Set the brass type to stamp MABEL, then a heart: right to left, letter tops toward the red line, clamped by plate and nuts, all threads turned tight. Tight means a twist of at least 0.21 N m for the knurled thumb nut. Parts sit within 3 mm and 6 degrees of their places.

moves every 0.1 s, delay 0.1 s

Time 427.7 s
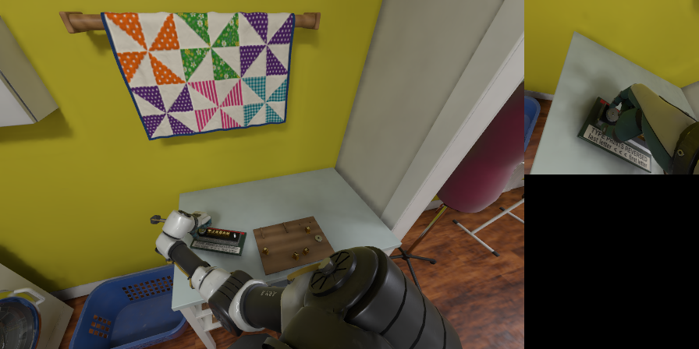C538 R438671380500600501516499599020t516525624i516576626m506544574r490541566l479539560e489617295 E450539

R510499521i500491499
R494497520t499500500i500497500
R483498509i500500501
R479498506t502503500i500501500
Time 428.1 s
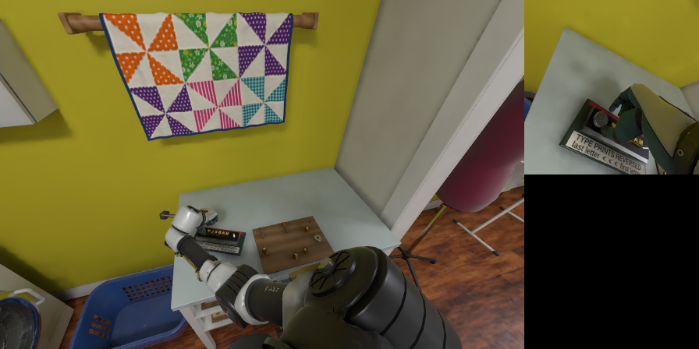C538 R442671385500600500517500599020t513521624i515568625m506544574r490541566l479539560e489616300 E450539

R480498506t508505500
R484497489t510510500
R490497472t509514499
R502499474t502505499
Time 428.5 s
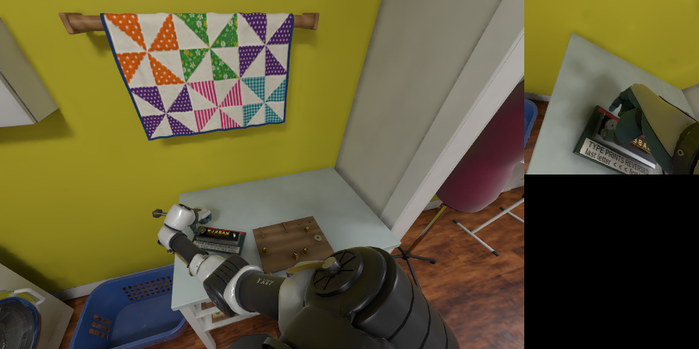C538 R435671386500600501517499599021t515521625i515569625m506544574r490541566l479539560e484612301 E450539

R514498490t499500500
R521498496t498497500i500499500
R524500496
R521501508i499493499
